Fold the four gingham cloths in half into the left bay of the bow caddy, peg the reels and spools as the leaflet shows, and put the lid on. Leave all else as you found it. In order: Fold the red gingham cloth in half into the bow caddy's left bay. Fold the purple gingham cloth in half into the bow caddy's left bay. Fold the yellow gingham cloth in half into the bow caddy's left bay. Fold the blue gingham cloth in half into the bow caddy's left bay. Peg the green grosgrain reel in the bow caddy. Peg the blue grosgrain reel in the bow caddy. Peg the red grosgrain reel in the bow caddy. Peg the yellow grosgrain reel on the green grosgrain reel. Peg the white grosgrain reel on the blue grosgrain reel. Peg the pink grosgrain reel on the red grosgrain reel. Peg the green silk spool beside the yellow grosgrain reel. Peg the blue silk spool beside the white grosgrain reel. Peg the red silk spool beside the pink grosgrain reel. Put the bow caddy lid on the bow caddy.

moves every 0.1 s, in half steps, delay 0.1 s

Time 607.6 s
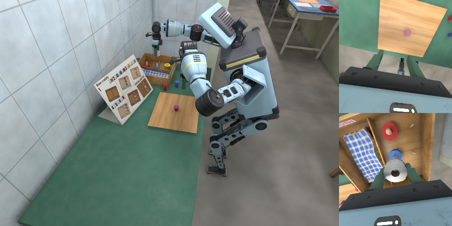C543 R475689634500600500521500598055e552641627 L525660482500600500521500598064e546634413

R501526502
R503532501
R502538499
R502540499e503512510
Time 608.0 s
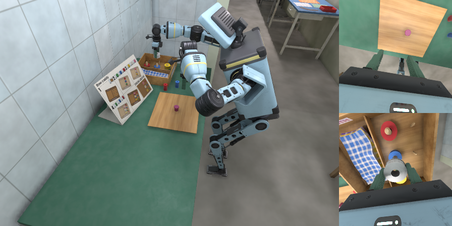C543 R476695634500600500521500598055e553644630 L525660482500600500521500598064e546634413

R502542499e501510506
R503538501
R502534499
R500526500
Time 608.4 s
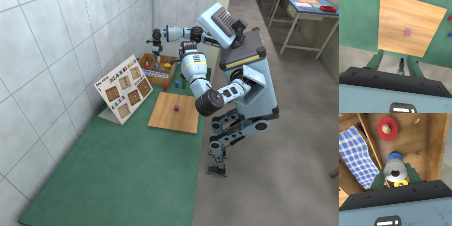C543 R476704634500600500521500598055e553646631 L525660482500600500521500598064e546634413

R500520500
R500516500
R500516500
R499516498
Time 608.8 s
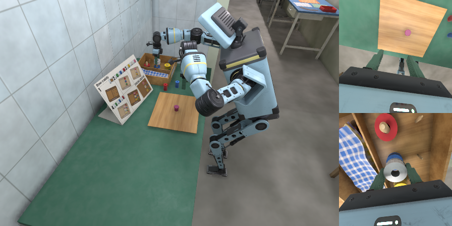C543 R476709634500600500521500598055e553649631 L525660482500600500521500598064e546634413

R500516500
R501514502
R501510502
R501508502
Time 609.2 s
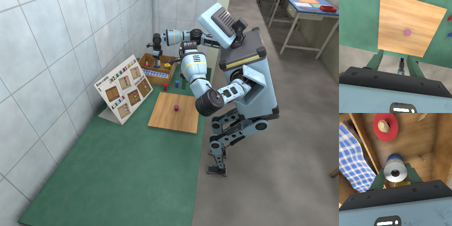C543 R476712634500600500521500598055e553650631 L525660482500600500521500598064e546634413

R501506502500500500500
hold
hold
hold
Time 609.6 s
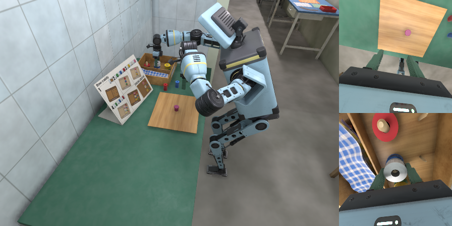C543 R476713634500600500521500598055e553651631 L525660482500600500521500598064e546634413

R501506502
R501514502
R501518502
R501516502
R501510502
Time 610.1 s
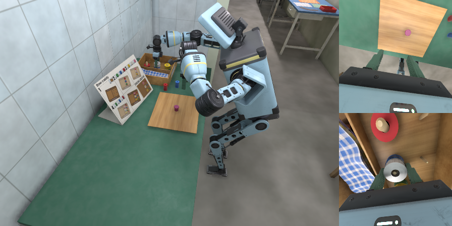C543 R476715634500600500521500598055e553652631 L524660482500600500521500598064e546634413

hold
hold
R500504500500500500511
hold
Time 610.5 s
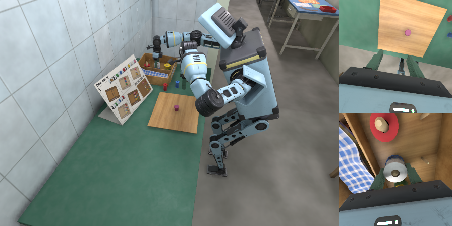C543 R476716634500600500521500598065e553653631 L525660482500600500521500598064e546634413

hold
R499498498
R499488498
R500478500
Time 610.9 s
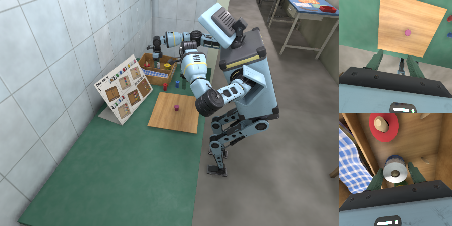C543 R476715634500600500521500598066e553652631 L525660482500600500521500598064e546634413

R501468502
R500460500
R499452498
R504452500
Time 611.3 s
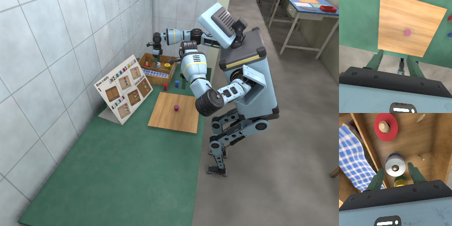C543 R476707634500600500521500598066e553648632 L525660482500600500521500598064e546634413

R521454503
R543462505500500500504e542460566
R565478510e554462582
R579492510499500498500e563474582
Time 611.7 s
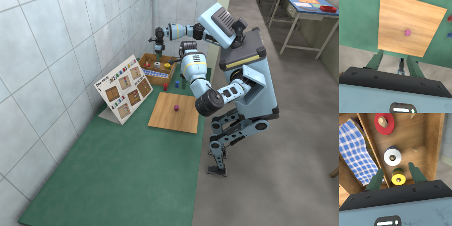C543 R484699635499600501521500598070e561640644 L525660482500600500521500598064e546634413

R585500509e570484577
R585498509499500498505e570488568
R583502510e570492559
R581500511e569494553
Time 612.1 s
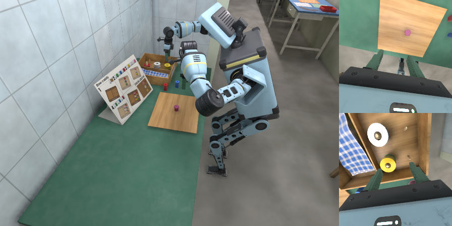C543 R503699638500600501521499598075e577637660 L525660482500600500521500598064e546634413

R583500510e568494547
R583500510499500498505
R583500510
R581500511
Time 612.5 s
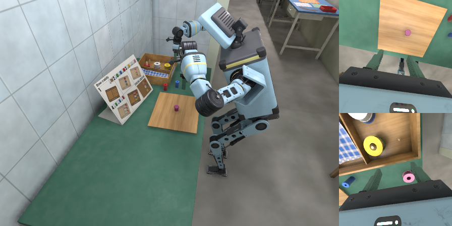C543 R521699640500600501521500598080e592637670 L525660482500600500521500598064e546634413

R581510511
R580518509
R573522508e564512522
R564522508
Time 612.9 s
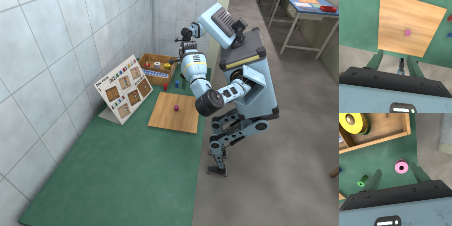C543 R538702642500600500521500598080e607640676 L525660482500600500521500598064e546634413

R552520506
R538516504
R521508501
hold
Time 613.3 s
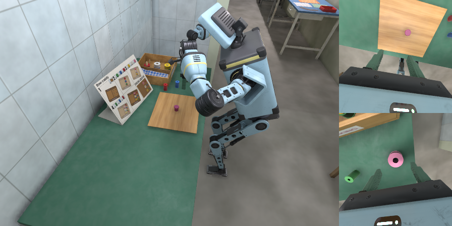C543 R546705643500600500521500598080e615643678 L525660482500600500521500598064e546634413

hold
hold
hold
R500508500
R498518501
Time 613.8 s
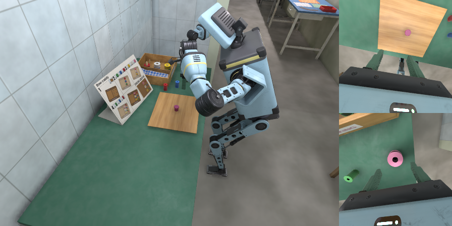C543 R546706643500600500521500598080e615643678 L525660482500600500521500598064e546634413

R496528502
R496534500
R496538500
R496538500
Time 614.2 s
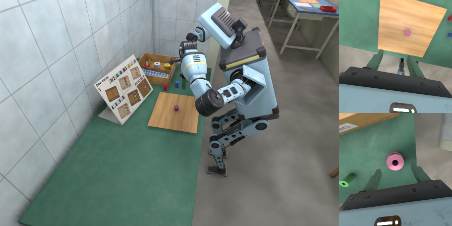C543 R546713643500600500521500598080e613645678 L525660482500600500521500598064e546634413

R498536501
R500530500
R500526500
R500524500
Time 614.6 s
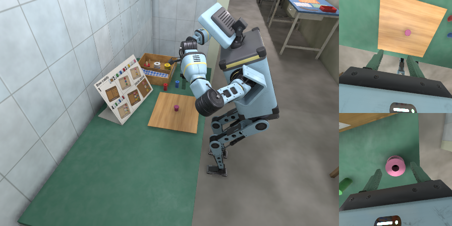C543 R545720643500600500521500598080e612647678 L525660482500600500521500598064e546634413

R500524500
R500520500e496496500
R500516500e497498499
R500512500e495502498
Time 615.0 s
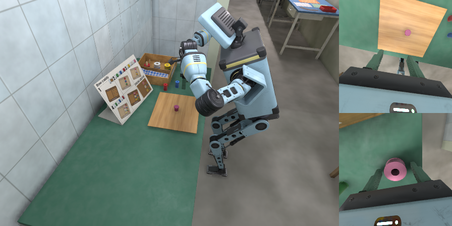C543 R545725643500600500521500598080e611648678 L525659482500600500521500598064e546634413

R500508500
hold
hold
R500498500498500501495
hold
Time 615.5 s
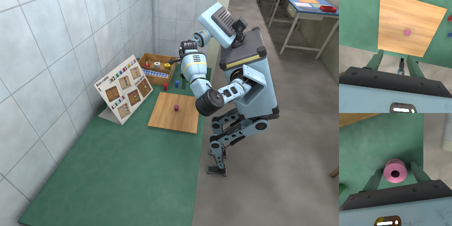C543 R545726643500600500521500598080e611648678 L525660482500600500521500598064e546634413

R500500500500500500500
R500500500500500500495
hold
R500500500500500500495
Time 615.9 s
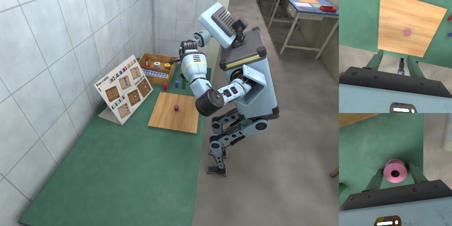C543 R545726643500600500521500598070e611648678 L525660482500600500521500598064e546634413

hold
R500500500500500500495
hold
R500500500500500500495
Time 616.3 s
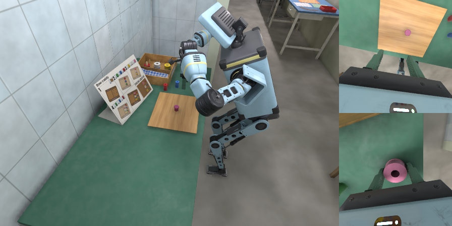C543 R545726643500600500521500598060e611648678 L525660482500600500521500598064e546634413

hold
R500500500500500500495
hold
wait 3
R500490500
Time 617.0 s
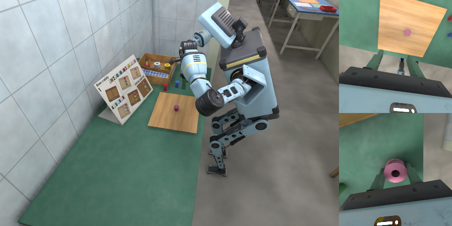C543 R545726643500600500521500598054e611648678 L525660482500600500521500598064e546634413

R500478500
R500464500
R500456500
R500450500
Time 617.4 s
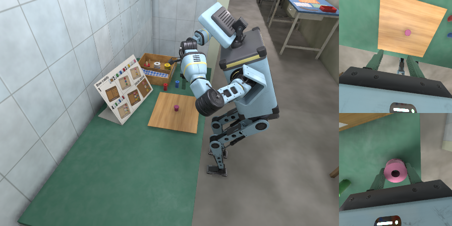C543 R545718643500600500521500598054e613646678 L525660482500600500521500598064e546634413

R500446500
R500444500
R497446499
R488446499
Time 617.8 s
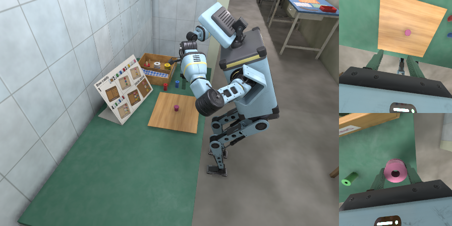C543 R545706643500600500521500598054e614644678 L525660482500600500521500598064e546634413

R478450495e479476493
R452462488e453468486
R429474482
R416482479502500499505
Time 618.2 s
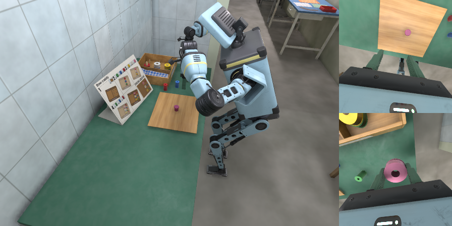C543 R535698641500600500521500598054e605638675 L525660482500600500521500598064e546634413

R413488478
R413490478
R414488480e429486460
R414488480e430484454
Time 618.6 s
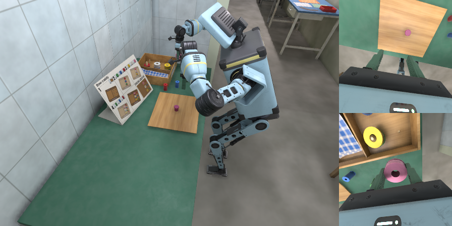C543 R516695636501600500521500598054e587635666 L525660482500600500521500598064e546634413

R413488478
R413490478
R413490478
R414490480
